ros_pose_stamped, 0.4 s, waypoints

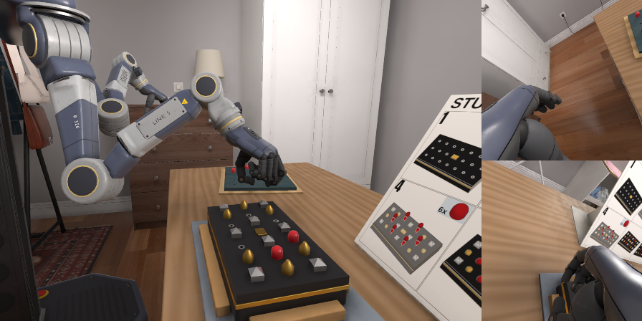R 437 -489 70, 0 0 -100, 62 -78 0, 12, tips 17 28 106, 18 66 108, 6 44 74, -10 40 66, -22 40 59. L 401 175 194, 0 -1 -100, -100 0 0, 96, tips 15 12 123, 21 -106 124, 4 -106 125, -13 -107 122, -28 -104 102. Base. Camera 108 -942 248, 51 83 -21, 85 -52 0
right_pose: {position: {x: 0.4368, y: -0.4885, z: 0.0700}, orientation: {x: 0.945, y: 0.328, z: 0.001, w: 0.002}}
right_gripper: {position: 0.0120}
right_thumb: {thumb_x: 0.0169, thumb_y: 0.0278, thumb_z: 0.1063}
right_index: {index_x: 0.0178, index_y: 0.0658, index_z: 0.1081}
right_middle: {middle_x: 0.0064, middle_y: 0.0438, middle_z: 0.0743}
right_ring: {ring_x: -0.0096, ring_y: 0.0399, ring_z: 0.0662}
right_little: {little_x: -0.0217, little_y: 0.0395, little_z: 0.0593}
left_pose: {position: {x: 0.4012, y: 0.1750, z: 0.1942}, orientation: {x: 0.706, y: -0.708, z: 0.006, w: 0.003}}
left_gripper: {position: 0.0960}
left_thumb: {thumb_x: 0.0151, thumb_y: 0.0120, thumb_z: 0.1231}
left_index: {index_x: 0.0211, index_y: -0.1057, index_z: 0.1242}
left_middle: {middle_x: 0.0040, middle_y: -0.1062, middle_z: 0.1253}
left_ring: {ring_x: -0.0125, ring_y: -0.1069, ring_z: 0.1215}
left_little: {little_x: -0.0281, little_y: -0.1044, little_z: 0.1022}
base: {forward: 0.0000, left: 0.0000, turn_left: 0.000}

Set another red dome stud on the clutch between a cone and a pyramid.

right_pose: {position: {x: 0.4875, y: -0.3520, z: 0.0585}, orientation: {x: 0.944, y: 0.329, z: 0.001, w: 0.001}}
right_gripper: {position: 0.0117}
right_thumb: {thumb_x: 0.0169, thumb_y: 0.0276, thumb_z: 0.1063}
right_index: {index_x: 0.0178, index_y: 0.0659, index_z: 0.1081}
right_middle: {middle_x: 0.0064, middle_y: 0.0438, middle_z: 0.0744}
right_ring: {ring_x: -0.0096, ring_y: 0.0400, ring_z: 0.0663}
right_little: {little_x: -0.0215, little_y: 0.0395, little_z: 0.0594}
left_pose: {position: {x: 0.4012, y: 0.1749, z: 0.1943}, orientation: {x: 0.706, y: -0.708, z: 0.006, w: 0.003}}
base: {forward: 0.0001, left: -0.0002, turn_left: 0.000}
